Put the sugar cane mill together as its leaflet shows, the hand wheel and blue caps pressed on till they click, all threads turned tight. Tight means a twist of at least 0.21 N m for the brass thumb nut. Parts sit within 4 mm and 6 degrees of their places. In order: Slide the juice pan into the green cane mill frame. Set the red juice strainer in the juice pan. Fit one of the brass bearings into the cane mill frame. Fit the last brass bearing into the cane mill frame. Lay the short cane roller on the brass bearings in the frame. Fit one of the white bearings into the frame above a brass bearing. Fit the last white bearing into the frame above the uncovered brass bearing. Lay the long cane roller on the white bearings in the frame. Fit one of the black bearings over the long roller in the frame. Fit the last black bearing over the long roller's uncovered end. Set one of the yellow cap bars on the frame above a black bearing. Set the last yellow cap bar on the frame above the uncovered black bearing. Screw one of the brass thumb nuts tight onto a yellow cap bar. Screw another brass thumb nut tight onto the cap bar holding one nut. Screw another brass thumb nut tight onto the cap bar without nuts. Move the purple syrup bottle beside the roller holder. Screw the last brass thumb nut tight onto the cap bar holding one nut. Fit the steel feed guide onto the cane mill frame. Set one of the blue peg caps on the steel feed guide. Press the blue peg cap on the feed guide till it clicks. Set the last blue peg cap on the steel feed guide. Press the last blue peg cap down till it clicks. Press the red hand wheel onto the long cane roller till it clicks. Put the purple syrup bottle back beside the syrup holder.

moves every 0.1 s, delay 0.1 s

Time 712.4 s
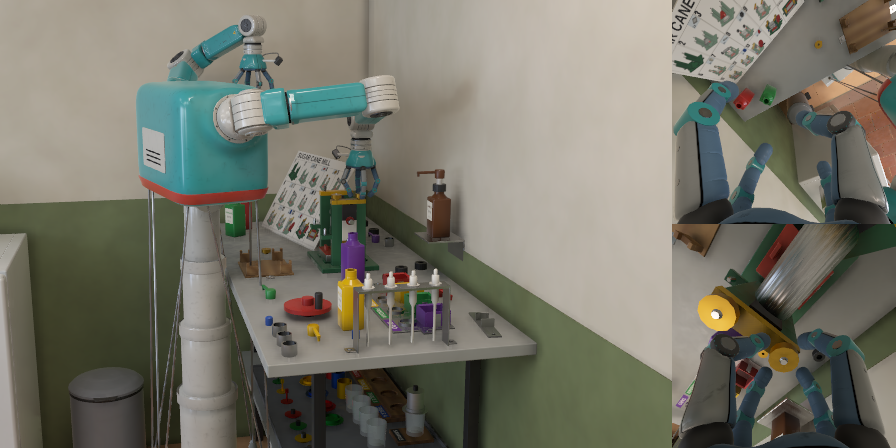C512 R521607863500600501593499536041t500473623i527500623m500527624r473500624e530535793 L437541949500600500547500412038t500525623i563500623m500473623r437500623e379522976

R499499500500444500500
R500498499500444500500
R500498499500444500500e500500500
R499499499500444500500
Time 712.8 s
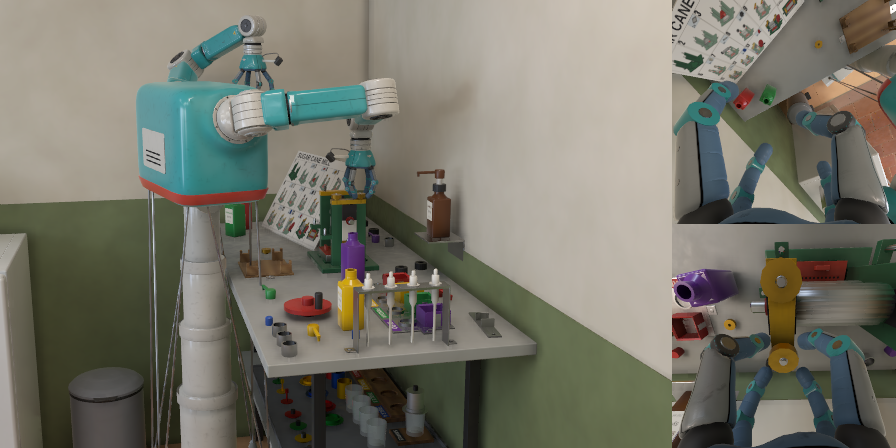C512 R521607864500600501535499593041t500473623i527500623m500527624r473500624e530535793 L437541949500600500547500412038t500525623i563500623m500473623r437500623e379522976

R499499500500444500500
R499499500500443499500
R500498500500444499500
R499499499500444500500e500500500
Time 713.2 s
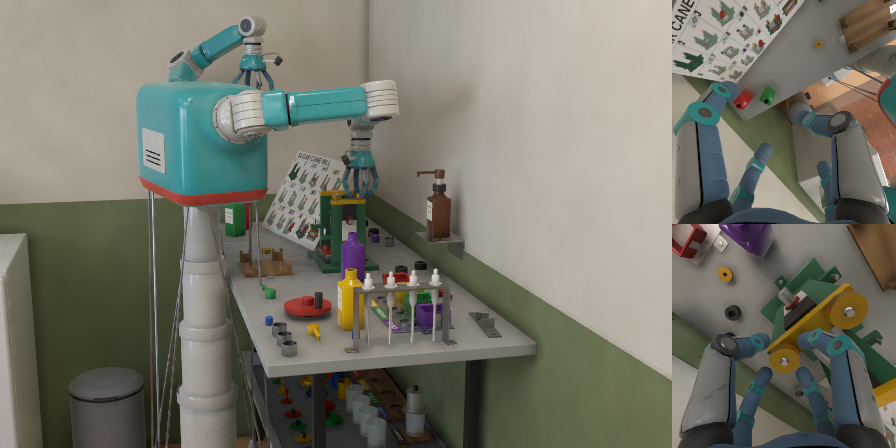C512 R521607864501600501445499584041t500473623i527500623m500527624r473500624e530537793 L437541949500600500547500412038t500525623i563500623m500473623r437500623e379522976

R499499499500444500500
R499498500500444500500
R499499500500444500500
R499499499500444500500e500501500
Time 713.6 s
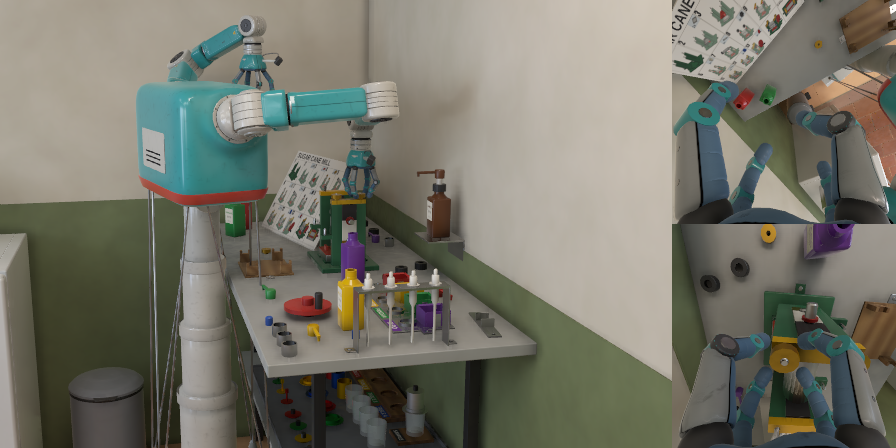C512 R521607864500600501401500516041t500473623i527500623m500527624r473500624e530538793 L437541949500600500547500412038t500525623i563500623m500473623r437500623e379522976

R499499499500444499500
R499498500500444499500
R499498500500443500500
R500499500500444500500e500500500
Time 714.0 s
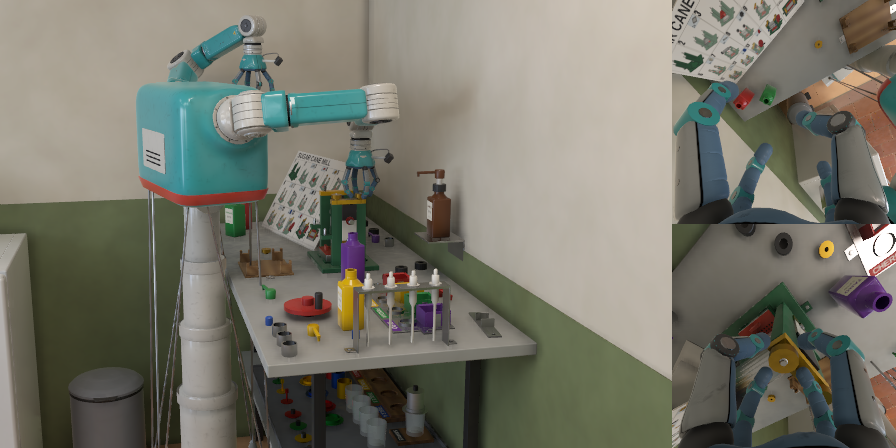C512 R521607864500600501416501445041t500473623i527500623m500527624r473500624e530539793 L437541949500600500547500412038t500525623i563500623m500473623r437500623e379522976

R500499499500444500500
R499498500500444500500
R499499499500448500500
R499499499500467500500
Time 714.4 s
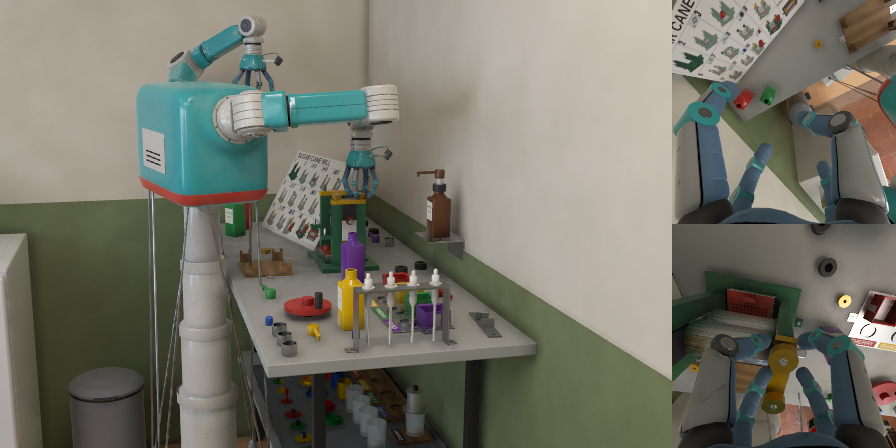C512 R521607864500600500483501401041t500473623i527500623m500527624r473500624e530539793 L437541949500600500547500412038t500525623i563500623m500473623r437500623e379522976

R499499499500487500500
R499498500
hold
hold
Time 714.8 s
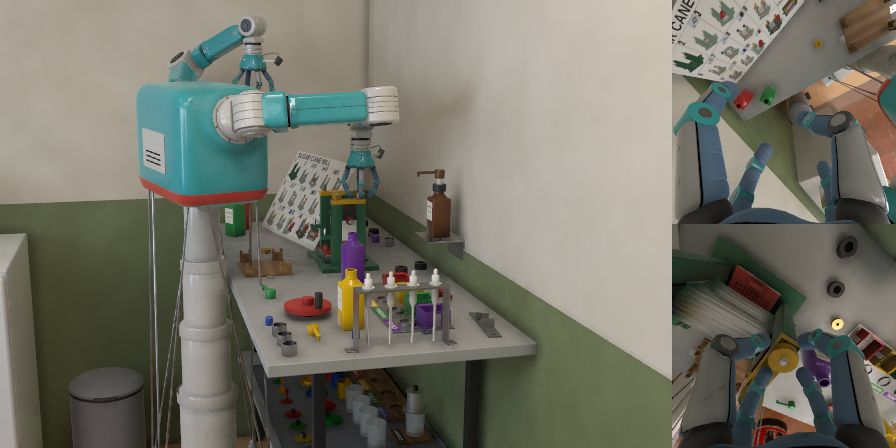C512 R521606864500600500503500400041t500473623i527500623m500527624r473500624e530540793 L437541949500600500547500412038t500525623i563500623m500473623r437500623e379522976

hold
Rt500506500i495500500m500494500r506500500
R500499499500501500500
Rt500506500i495500500m500494500r506500500
R499499500500501500500t500506500i494500500m500493500r506500500
R499499500500501500500t500506500i495500500m500494500r506500500
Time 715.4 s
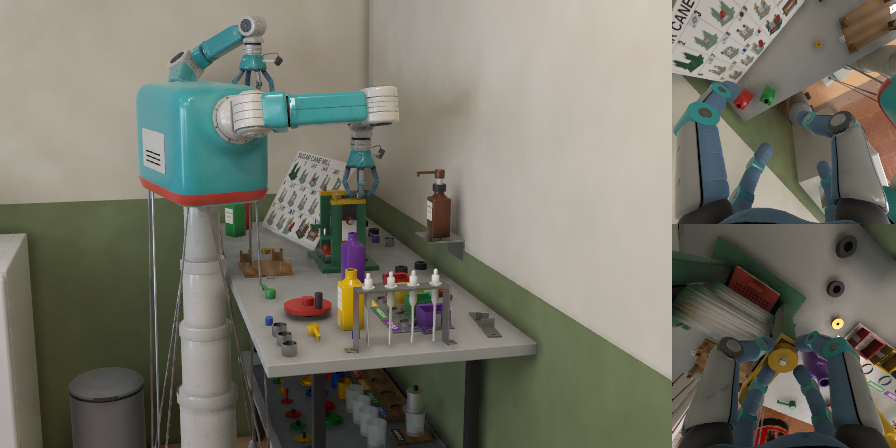C512 R521607863500600500502500400030t500479624i522500623m500522624r478500624e530540793 L437541949500600500547500412038t500525623i563500623m500473623r437500623e379522976

R499499500500501500500t500502500i495500500m500493500r501500500e500497499
R499499499500501500500t500502499i498500500m500497499r503500499
R500499499500505500500t500508496i490500495m500488494r512500494
R500499499500525500500t500515492i481500490m500479488r521500489
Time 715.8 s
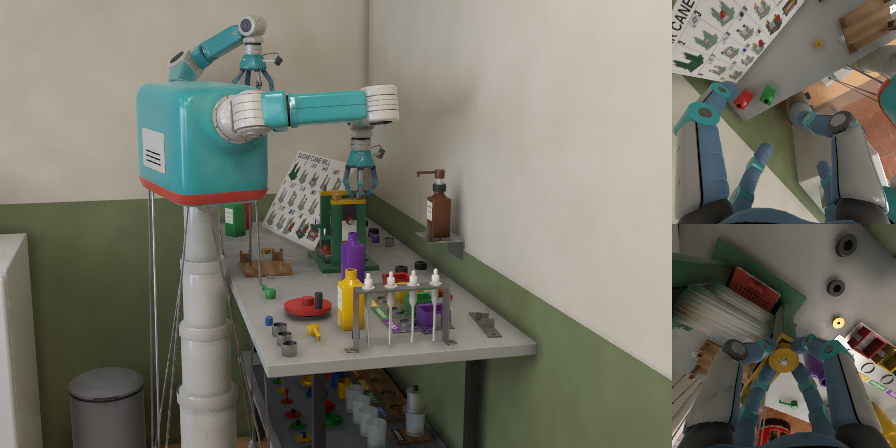C512 R521607864500600500500500400026t500480624i520500624m500519625r480500624e530539793 L437541949500600500547500412038t500525623i563500623m500473623r437500623e379522976

R499499500500547500500t500520489i475500485m500474484r527500484
R499498500500557499500t500519490i477500486m500475485r526500485e500498499
R500498500500558499500i477500487r525500486
R500498500500559500500e500497499
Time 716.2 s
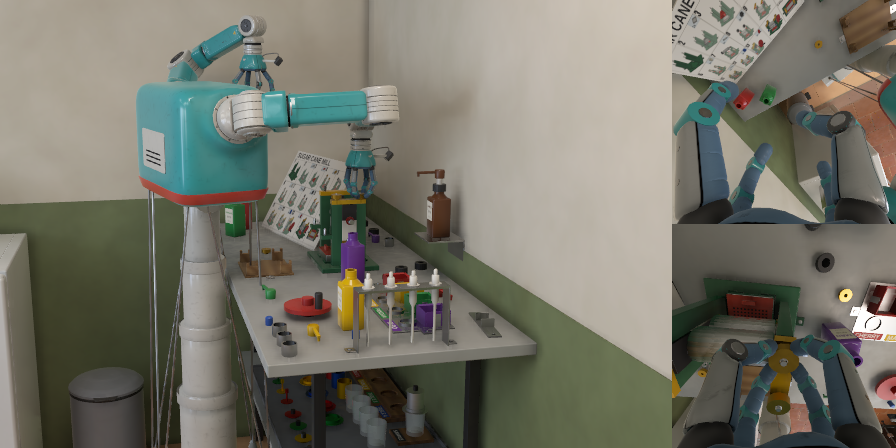C512 R521607864500600501438501422022t500482623i518500622m500518623r482500623e530539793 L437541949500600500547500412038t500525623i563500623m500473623r437500623e379522976

R500498500500560500500
R500498500500560500500e500497499
R500498499500560500500
R500498499500559500500e500497499
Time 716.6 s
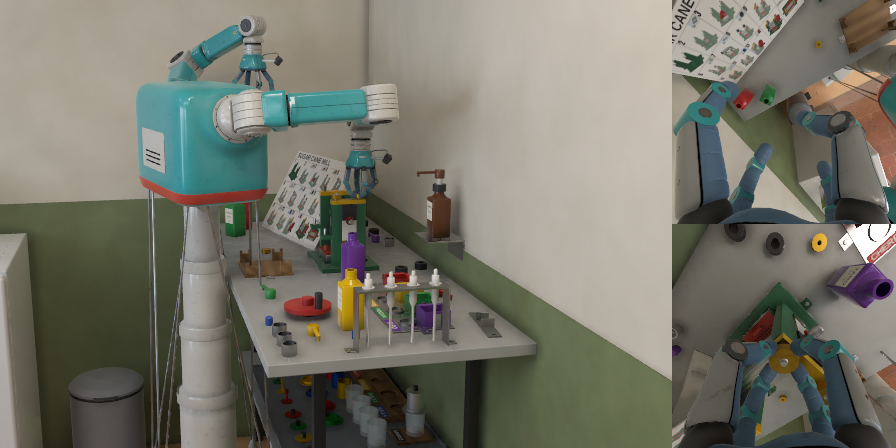C512 R521607864500600501400500509022t500482623i518500623m500518623r482500623e530538793 L437541949500600500547500412038t500525623i563500623m500473623r437500623e379522976

R500498500500559500500
R500497500500559500500
R500497499500560500500e499494502
R500498499500560500500
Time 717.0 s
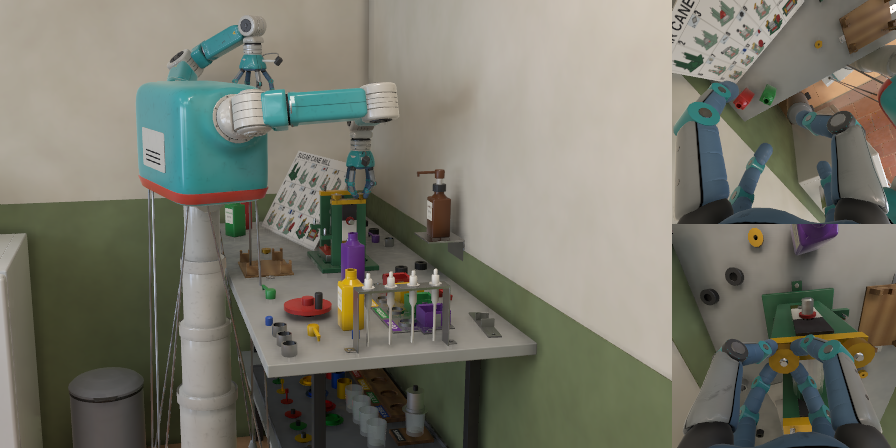C512 R521607864500600501435499576022t500482623i518500623m500518623r482500623e530537793 L437541949500600500547500412038t500525623i563500623m500473623r437500623e379522976

R500498500500560500500
R500497499500559500500
R499497500500559500500
R499498500500560500500e499495503
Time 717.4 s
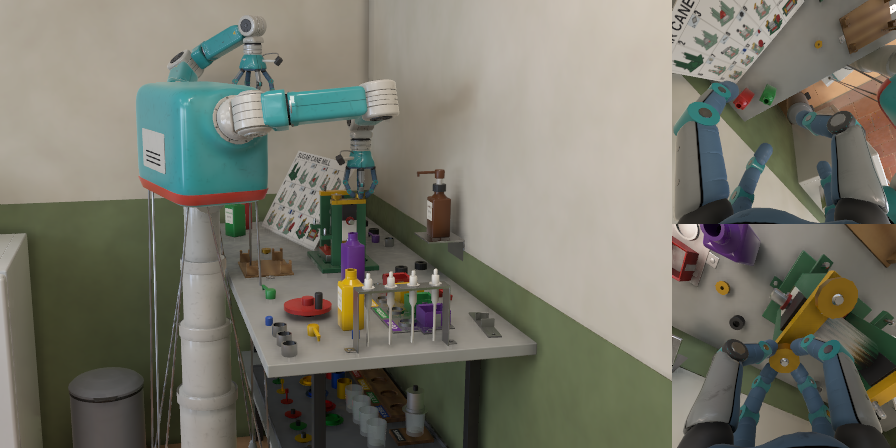C512 R521607864500600501516499599022t500483623i518500623m500518623r483500623e530536793 L437541949500600500547500412038t500525623i563500623m500473623r437500623e379522976

R499498500500561500500
R499498500500561500500
R499498500500561500500
R499498501500562500500i473499484r521499487e499495502
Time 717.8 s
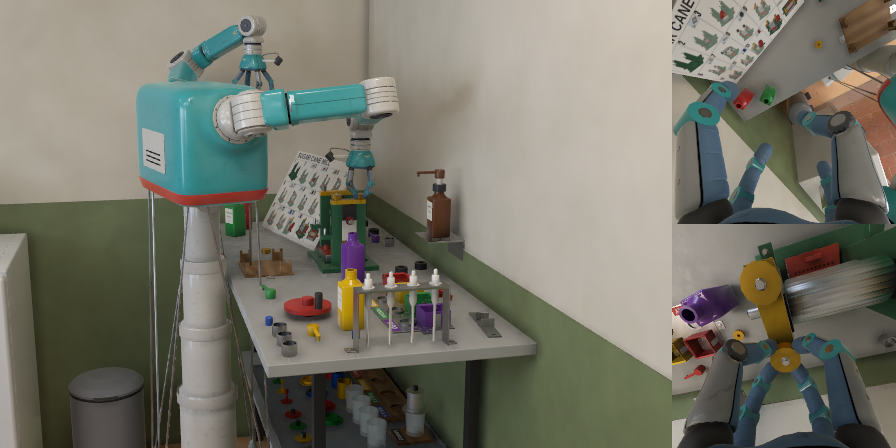C512 R521607863501600501586499551022t500482623i519500623m500518623r484500623e530535794 L437541949500600500547500412038t500525623i563500623m500473623r437500623e379522976

R499498500500561500500i475499485r522499487
R499499500501560500500
R500499500501557500500
R500499499500536500500i477499486r524499486
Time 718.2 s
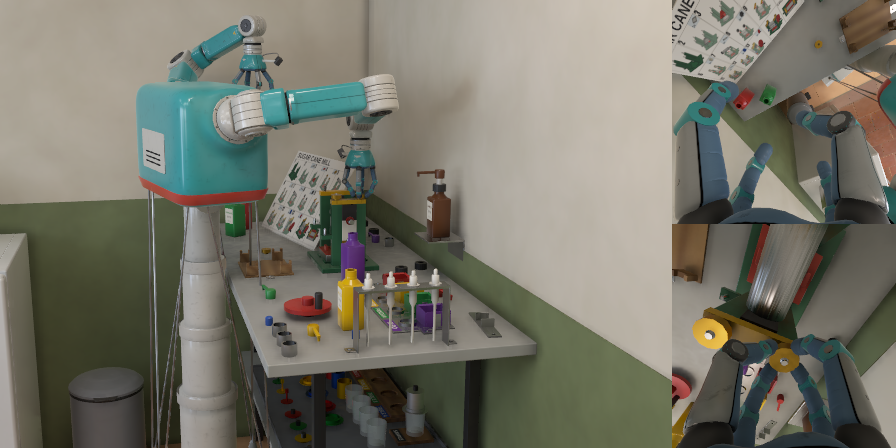C512 R521607864500600501594500467022t500483623i517500622m500518623r482500623e530533794 L437541949500600500547500412038t500525623i563500623m500473623r437500623e379522976

R500499499500514500500
hold
R500499499500502500500
Rt500513493i482499491m500481490r519499490
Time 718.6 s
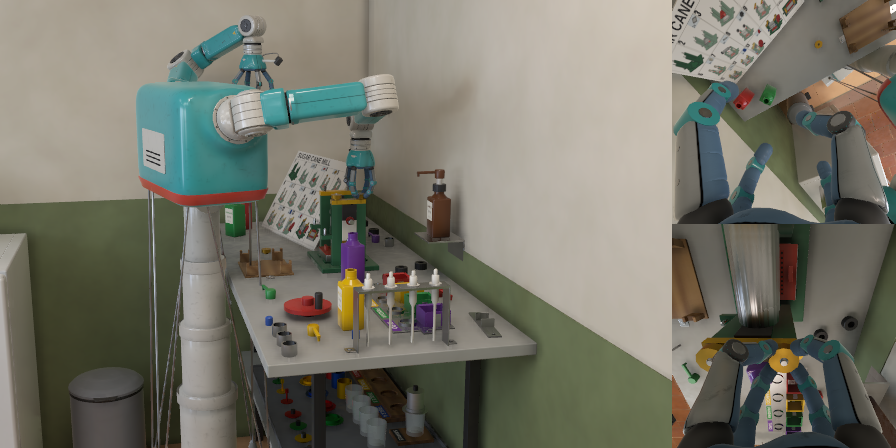C512 R521607864500600501585500448023t500482623i518500623m500518623r482500623e530533794 L437541949500600500547500412038t500525623i563500623m500473623r437500623e379522976

Rt500505498i494500497m500493497r507500497
Rt500499500i501500500m500501500r499500500
Rt500498500i502500500m500502500r498500500
Rt500497500i503500500m500503500r497500500
Rt500497500i503500500m500504500r496500500
Rt500493500i507500500m500507500r493500500
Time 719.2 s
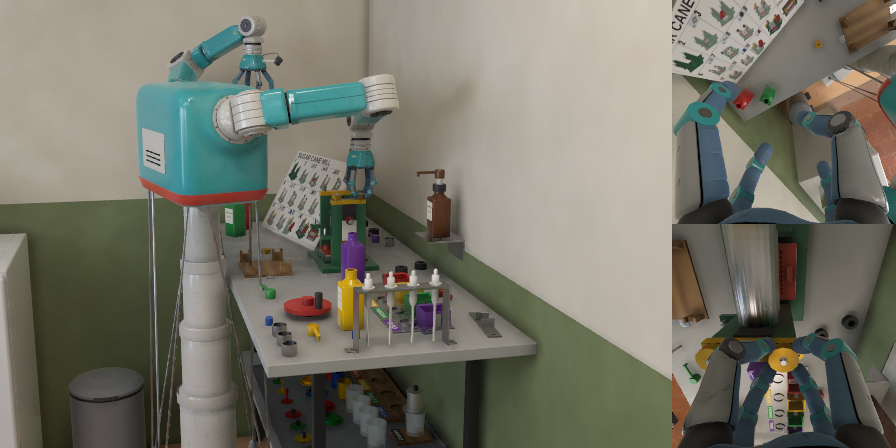C512 R521607864500600501585500447029t500478624i521500623m500521623r479500623e530533794 L437541949500600500547500412038t500525623i563500623m500473623r437500623e379522976

Ri505500501
Rt500496500i504500501m500504500r496500500
Ri502500500
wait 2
R499492500e499493501
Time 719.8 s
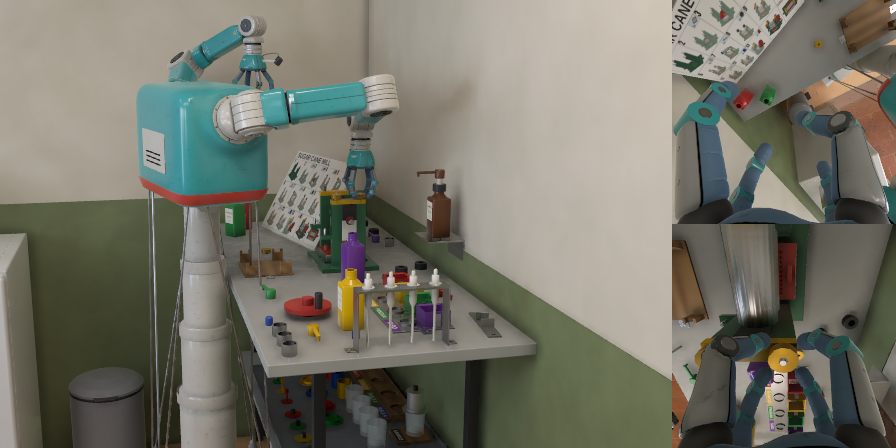C512 R521607864500600501584500446040t500473624i527500623m500527623r473500623e530533794 L437541949500600500547500412038t500525623i563500623m500473623r437500623e379522976

R499486500
R499483500
R499484499
R499490499
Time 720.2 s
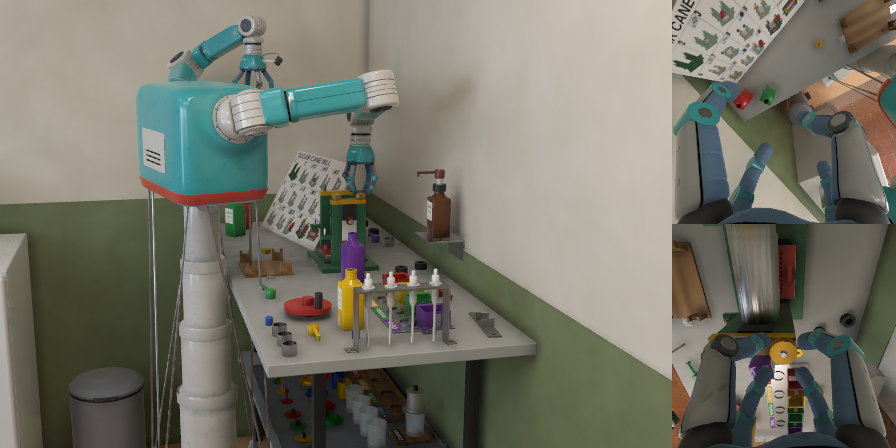C512 R521602864500600501584500446040t500473624i527500623m500527623r473500623e529529793 L437541949500600500547500412038t500525623i563500623m500473623r437500623e379522976

R499496500
hold
hold
R499493490
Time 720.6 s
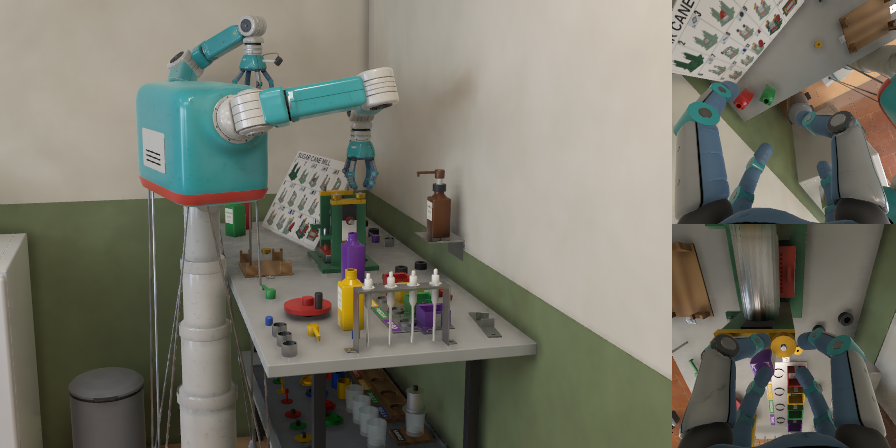C512 R521600864500600501584500446040t500473624i527500623m500527623r473500623e529529793 L437541949500600500547500412038t500525623i563500623m500473623r437500623e379522976

R499486479
R499476464
R499469453
R499465447
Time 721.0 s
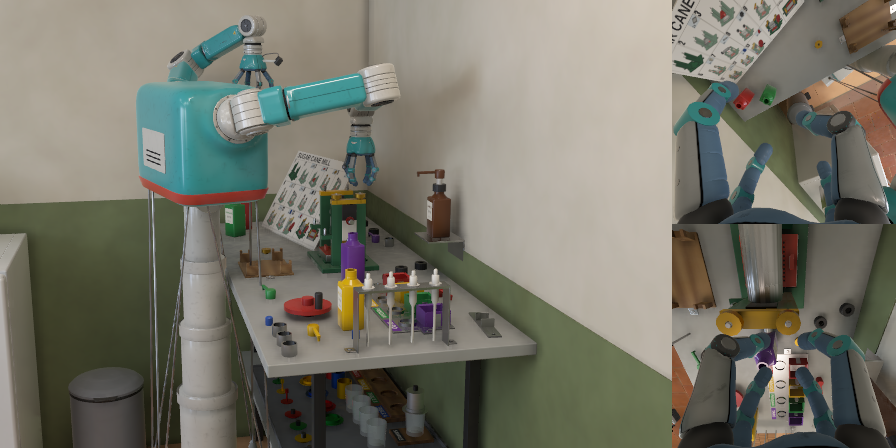C512 R521593853500600501584500447040t500473624i527500623m500527623r473500623e529523778 L437541949500600499547500412038t500525623i563500623m500473623r437500623e379522976

R498464444
R498463444499500500500e482480442
R499463444e476482444
R499463444
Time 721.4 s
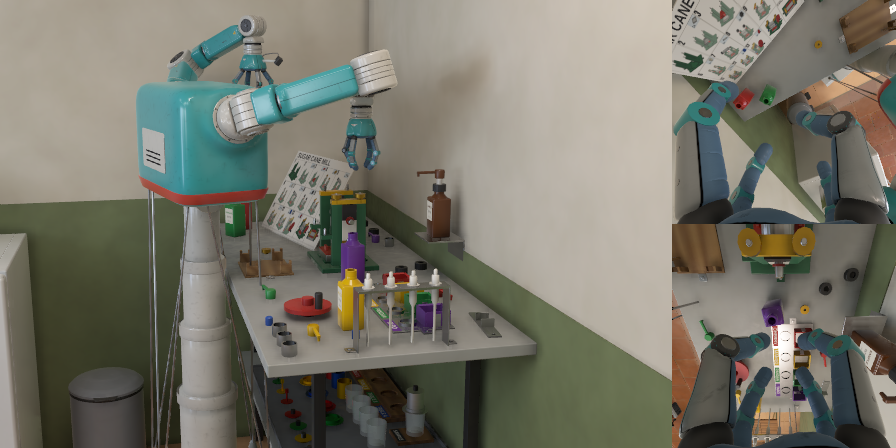C512 R521578829501600501585500447040t500473624i527500623m500527623r473500623e521515753 L437541949500600499547500412038t500525623i563500623m500473623r437500623e379522976

R499464444499500501500
R499465445
R499467449
R498474461
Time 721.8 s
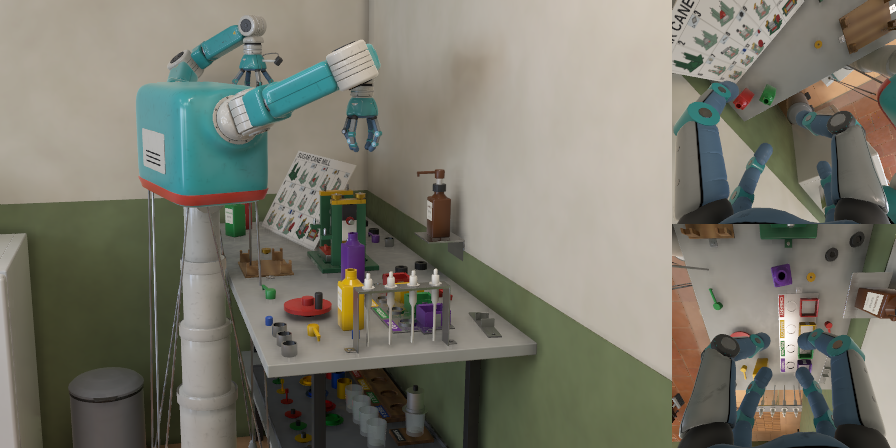C512 R520563805500600501585500447040t500473624i527500623m500527623r473500623e507513731 L437541949500600499547500412038t500525623i563500623m500473623r437500623e379522976

R499483475
R500491488
hold
hold
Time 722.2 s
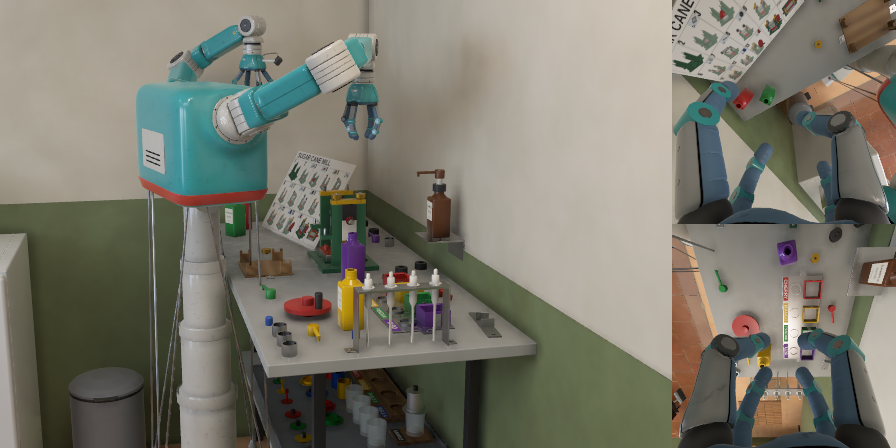C512 R520557795500600500585500447040t500473624i527500623m500527623r473500623e502514726 L437541949500600500547500412038t500525623i563500623m500473623r437500623e379522976

hold
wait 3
R500499500
hold
hold
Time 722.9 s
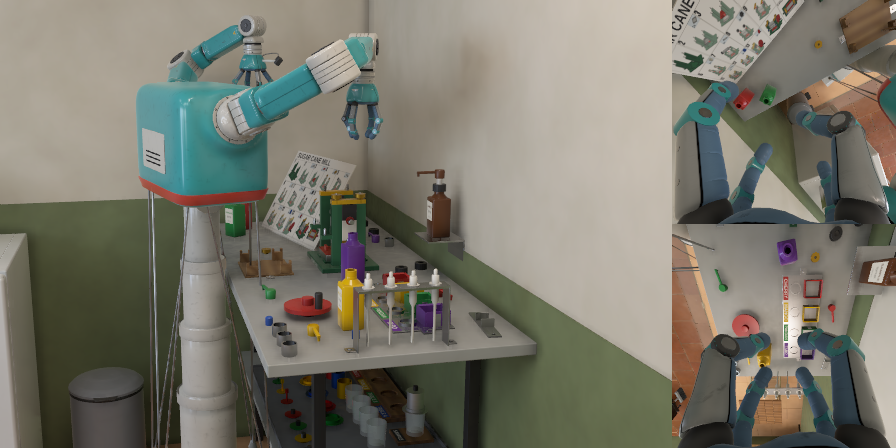C512 R520557796500600500585500447040t500473624i527500623m500527623r473500623e502514726 L437541949500600500547500412038t500525623i563500623m500473623r437500623e379522976

B499500500
B491500500
B480500500
B474500500
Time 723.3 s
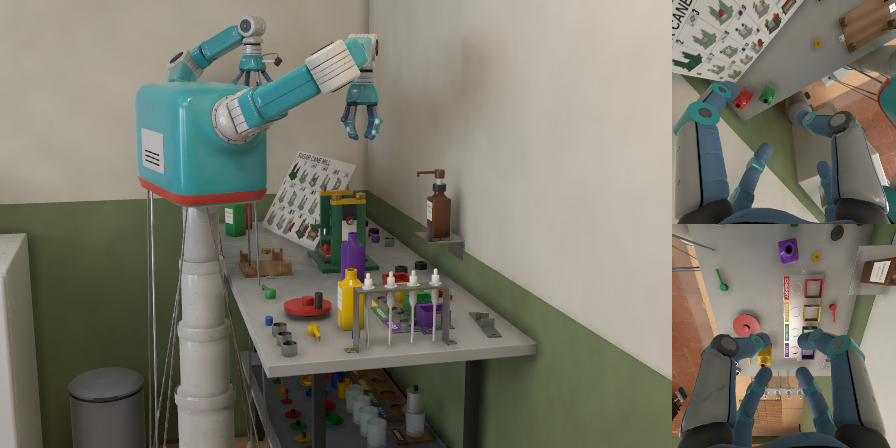C512 R518557794500600500585500447040t500473624i527500623m500527623r473500623e499514724 L435542948499600499547500412038t500525623i563500623m500473623r437500623e375522974

B478500500
hold
hold
hold
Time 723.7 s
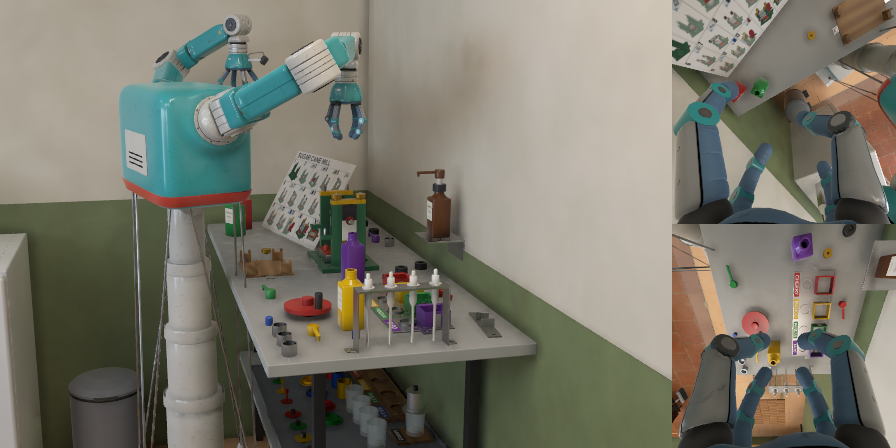C512 R512557791500600500585500447040t500473624i527500623m500527623r473500623e494514721 L428541944500600500547500412038t500525623i563500623m500473623r437500623e370522971

hold
hold
hold
hold
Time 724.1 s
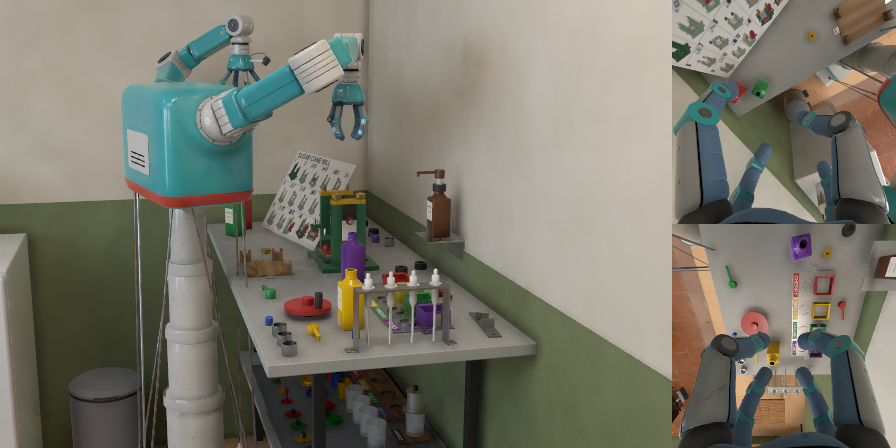C512 R511557790500600500585500447040t500473624i527500623m500527623r473500623e494514721 L428541944500600500547500412038t500525623i563500623m500473623r437500623e370522971

hold
hold
hold
L500507496500502500500t500505500i495500500m500497500r507500500e498498499
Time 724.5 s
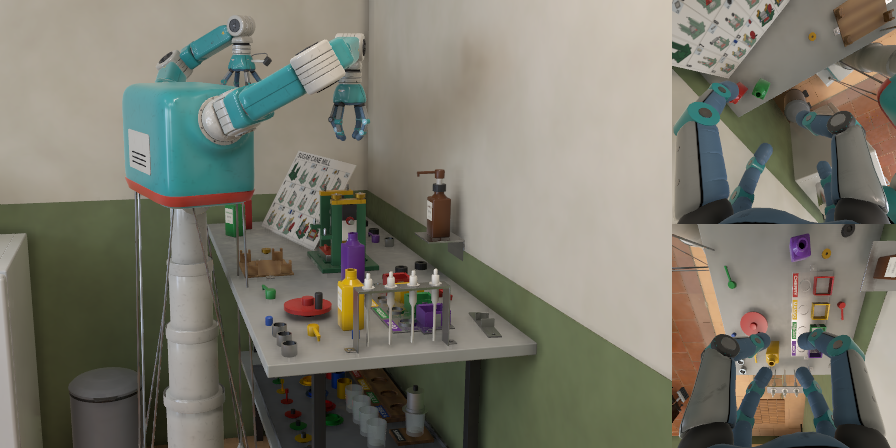C512 R512557791500600500585500447040t500473624i527500623m500527623r473500623e494514721 L428541944500600500547500412038t500525623i563500623m500473623r437500623e370522971

L503519493500504500500i489500500r513500500e495499499
L506534488500507500500i489500500r513500500e498507502
L508546483500510500500i489500500r513500500e504512504
L509554481500512500500i489500500r513500500e509516505
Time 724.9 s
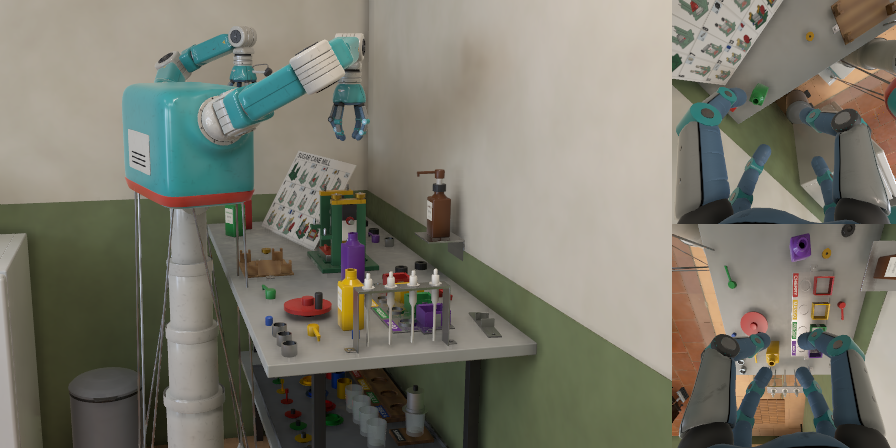C512 R512557791500600500585500447040t500473624i527500623m500527623r473500623e494514721 L431555940499600500538500408046t500530623i552500623m500471623r450500623e370524971

L509556480499512499500i489500500r513500500e514522505
L509556479499512499500i489500500r512500500e517527506
L510556479499513499500i488500500r512500500e522531505
L510556480500513500500i488500500r507500500e524531504
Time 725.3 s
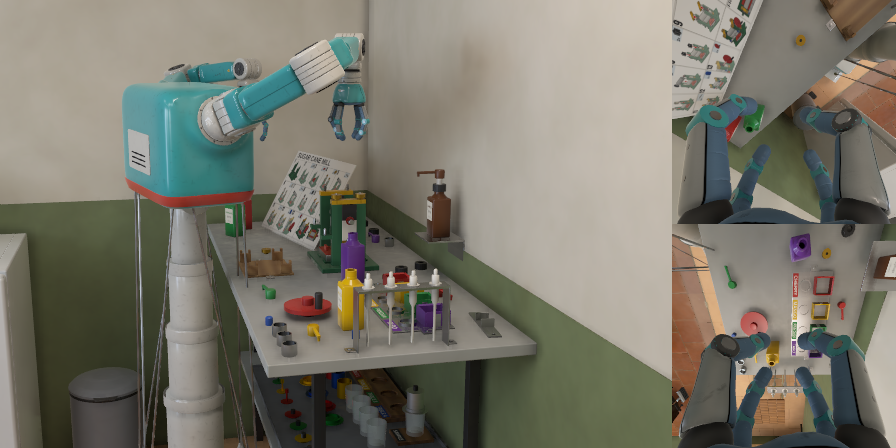C512 R512557791500600500585500447040t500473624i527500623m500527623r473500623e494514721 L436580931500600500521500402046t500530623i540500624m500471623r464500623e378535974

L510556480500512500500i495500500r505500500e526536502
L510555480500512499500i494500499r504500500e524540499
L509555479500512499500t500497499m500504499r503500499e524539496
L509556480500512499500t500492498i489500497m500511497r510500498
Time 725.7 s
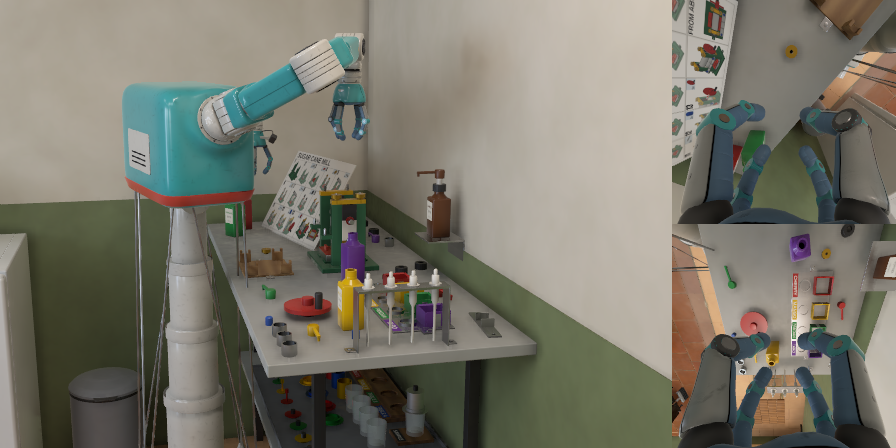C512 R512557791500600500585500447040t500473624i527500623m500527623r473500623e494514721 L440606923499600500502500400045t500530623i532500623m500471623r469500623e389552973

L510555480500512499500t500501500i498500500m500499500r501500500
L511555479499512499500t500503501
L510555480500512499500
L510554481500512499500
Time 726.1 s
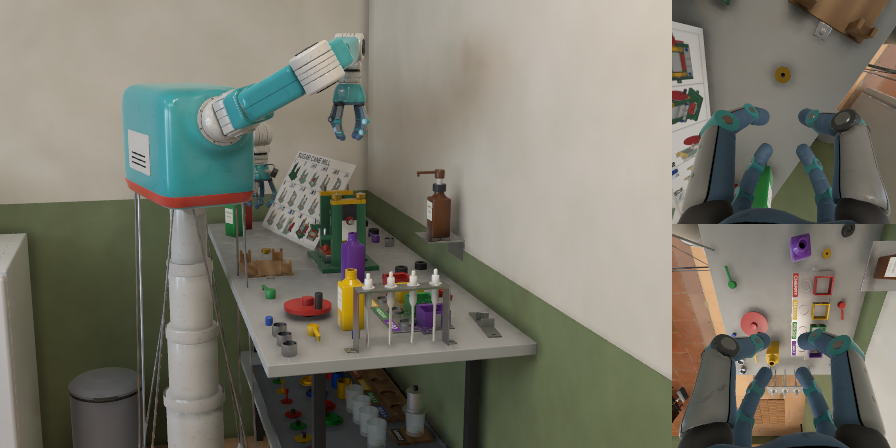C512 R512557791500600500585500447040t500473624i527500623m500527623r473500623e494514721 L445631914500600500484500401044t500529623i529500623m500472623r471500623e398569968

L509550482500511499500
L507538486500508500500
L504524491500505500500
L502511496500503499500
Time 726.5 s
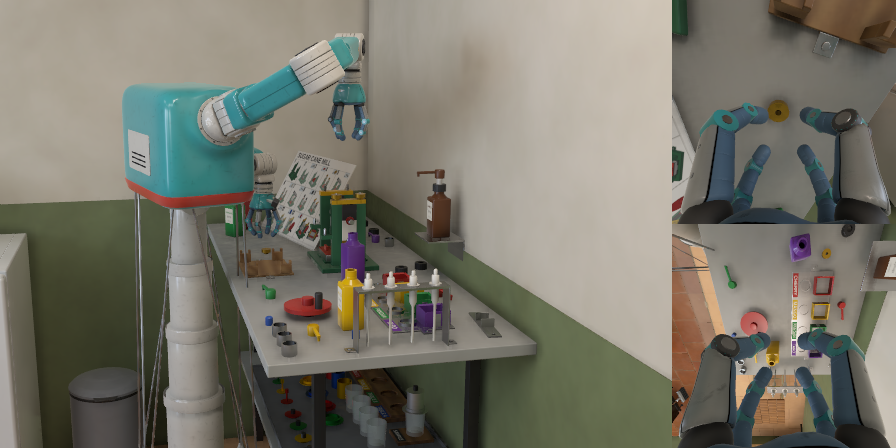C512 R512557791500600500585500447040t500473624i527500623m500527623r473500623e494514721 L449648908500600500472500404046t500530623i530500623m500470623r471500623e402580962

hold
hold
hold
hold
L501502501
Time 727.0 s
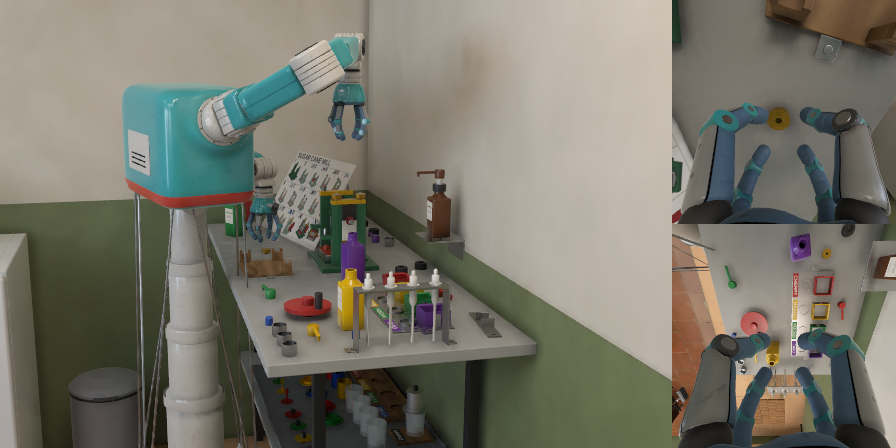C512 R512557791500600500585500447040t500473624i527500623m500527623r473500623e494514721 L449649908500600500471500404046t500530623i530500623m500470623r471500623e402581962

L502507503
L502513503
L501516502
L500515501
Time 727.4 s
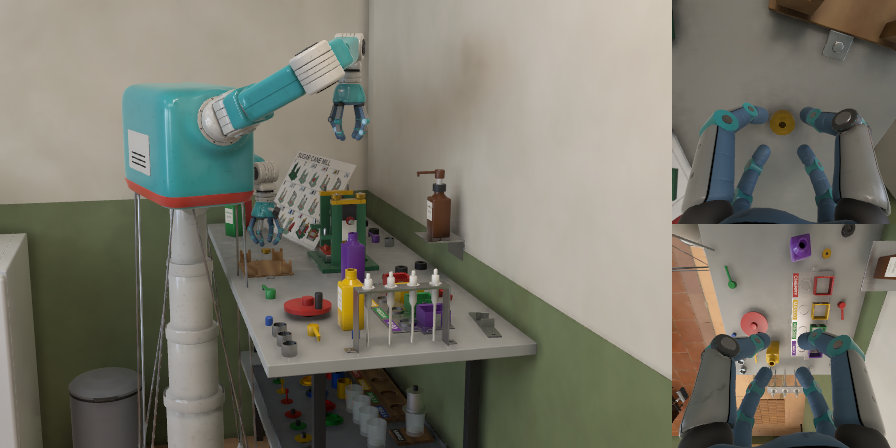C512 R512557791500600500585500447040t500473624i527500623m500527623r473500623e494514721 L449655909500600500471500404046t500530623i530500623m500470623r471500623e402583961

L500512500
hold
L499501500
hold
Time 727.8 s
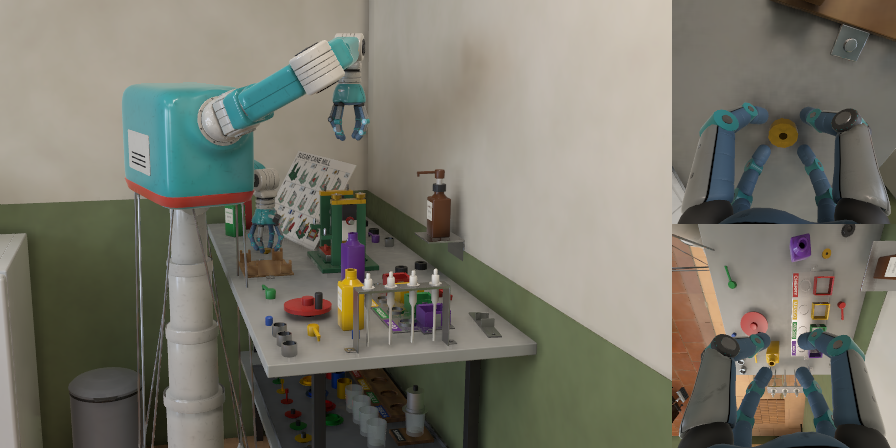C512 R512557791500600500585500447040t500473624i527500623m500527623r473500623e494514721 L449658910500600500471500404046t500530623i530500623m500470623r471500623e402584960

hold
Lt500495500i496500500m500503500r503500500
Lt500488500i489500500m500511500r511500500
Lt500488500i488500500m500511500
Lt500489500i488500500m500512500r511500500
Li495500500m500505500r505500500
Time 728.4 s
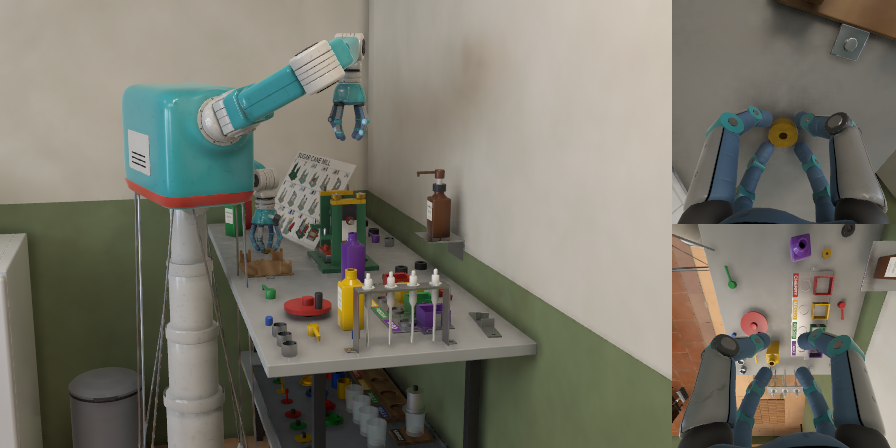C512 R512557791500600500585500447040t500473624i527500623m500527623r473500623e494514721 L449658910500600500471500404028t500519623i521500623m500478623r479500623e402584960

Lt500498499i498500499m500502499r501500499
Lt500493496i490500495m500511495r510500495
Lt500487492i481500489m500519489r518500490
Lt500483491i477500487m500524487r522500488
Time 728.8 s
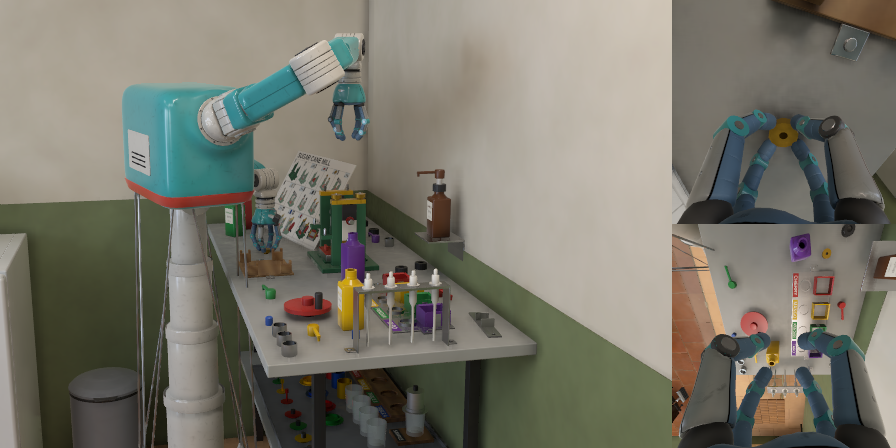C512 R512557791500600500585500447040t500473624i527500623m500527623r473500623e494514721 L449658910500600500471500404024t500518623i519500623m500480623r481500623e402584960

Lt500485492
Lm500522488
Lt500485492i479500489
hold
L500497500
L500491500
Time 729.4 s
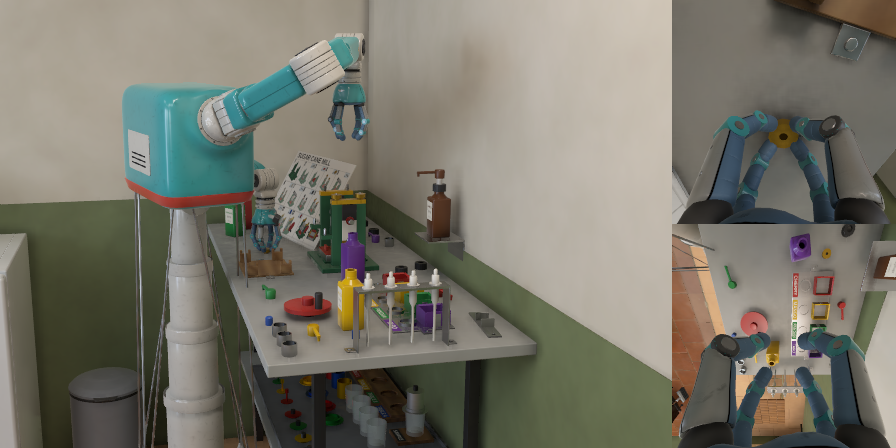C512 R512557791500600500585500447040t500473624i527500623m500527623r473500623e494514721 L450658910500600500471500404023t500517623i518500622m500481623r482500622e402584960

L500485500
L499482500
L499483500
L499488499
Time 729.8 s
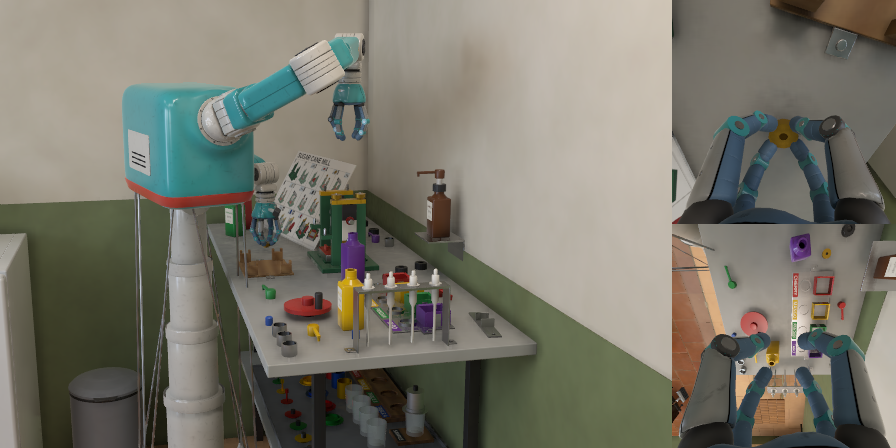C512 R512557791500600500585500447040t500473624i527500623m500527623r473500623e494514721 L450652910500600500471500404023t500517623i518500622m500481623r482500622e402581962

hold
hold
L500499500
L500498500500499500500
L503494498500492500500
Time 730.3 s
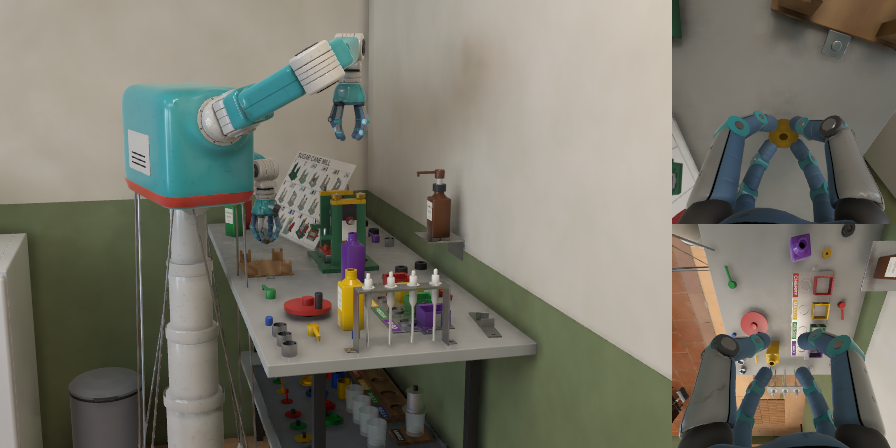C512 R512557791500600500585500447040t500473624i527500623m500527623r473500623e494514721 L450650910500600500471500404023t500517623i518500622m500481623r482500622e402581962

L507488497500483500500
L514481495500471500500
L519474494500460501500
L521470493500454501500
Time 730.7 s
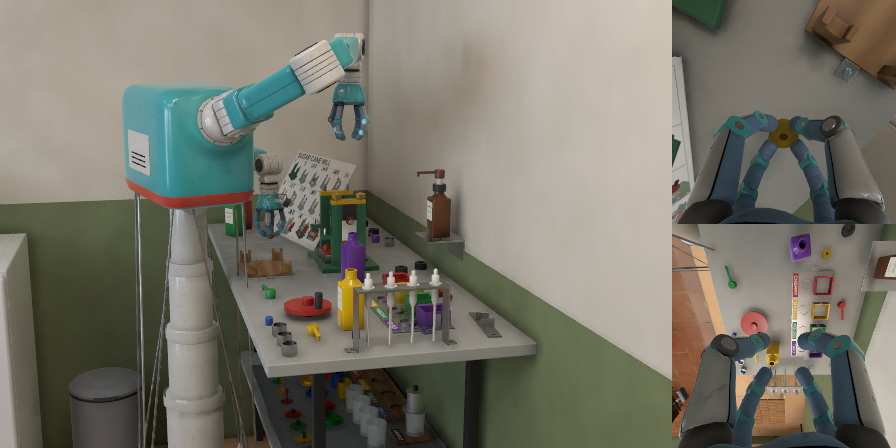C512 R512557791500600500585500447040t500473624i527500623m500527623r473500623e494514721 L455643908500600500512500401023t500517623i518500622m500481623r482500622e406582960

L522470493500453500500
L522469493500452500500
L522469493500451500500
L522469493500450501500e522494489
